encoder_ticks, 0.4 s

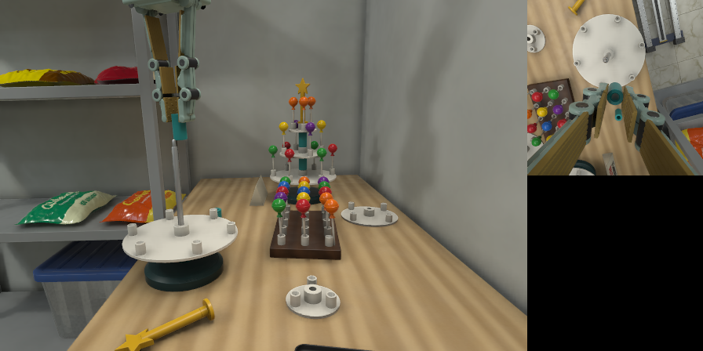R joints 30 40 101 1 37 -6, 718 -391 283, 3 -1 -100, 41 91 1, 22. Torso joints 221. Base. Camera 125 -542 296, 97 1 -23, 0 -100 -3
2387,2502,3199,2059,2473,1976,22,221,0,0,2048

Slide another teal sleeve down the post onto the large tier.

2407,2468,3246,2053,2476,1962,16,221,0,0,2048
